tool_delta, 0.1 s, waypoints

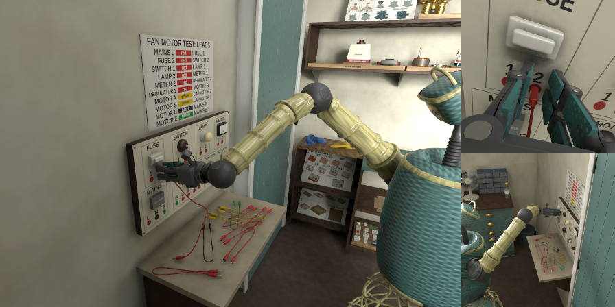R -219 384 861, -87 17 47, 48 0 88, 24. Base. Camera 1500, 1 34 94, 100 -2 0

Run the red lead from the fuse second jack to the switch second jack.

R500501500500500500501 B500500500
